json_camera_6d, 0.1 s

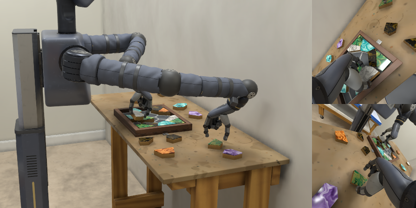R 232 122 1675, -2 96 28, -89 -14 43, 38, tips 15 10 124, 15 83 126, 6 43 74, -10 40 66, -21 39 60. L -74 41 1876, -28 93 26, -94 -21 -26, 31, tips 15 -15 124, 15 -76 125, 6 -44 65, -10 -41 57, -22 -41 52. Base. Camera 623, 1 -96 -28
{"right": {"position": [0.232, 0.122, 1.675], "rotation": [-0.454, 0.242, -0.858, -0.891, -0.141, 0.432], "gripper": 0.038, "thumb": [0.015, 0.010, 0.124], "index": [0.015, 0.083, 0.126], "middle": [0.006, 0.043, 0.074], "ring": [-0.010, 0.040, 0.066], "little": [-0.021, 0.039, 0.060]}, "left": {"position": [-0.074, 0.041, 1.876], "rotation": [0.190, 0.314, -0.930, -0.942, -0.210, -0.263], "gripper": 0.031, "thumb": [0.015, -0.015, 0.124], "index": [0.015, -0.076, 0.125], "middle": [0.006, -0.044, 0.065], "ring": [-0.010, -0.041, 0.057], "little": [-0.022, -0.041, 0.052]}, "base": [0.000, 0.000, 0.000]}

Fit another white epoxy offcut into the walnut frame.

{"right": {"position": [0.233, 0.124, 1.675], "rotation": [-0.454, 0.238, -0.858, -0.891, -0.135, 0.434], "gripper": 0.038, "thumb": [0.015, 0.011, 0.124], "index": [0.015, 0.084, 0.126], "middle": [0.006, 0.043, 0.074], "ring": [-0.010, 0.040, 0.065], "little": [-0.022, 0.040, 0.059]}, "left": {"position": [-0.075, 0.040, 1.876], "rotation": [0.188, 0.313, -0.931, -0.942, -0.210, -0.261], "gripper": 0.015, "thumb": [0.016, -0.022, 0.123], "index": [0.016, -0.069, 0.124], "middle": [0.006, -0.044, 0.064], "ring": [-0.010, -0.042, 0.057], "little": [-0.021, -0.041, 0.052]}, "base": [0.000, 0.000, 0.000]}
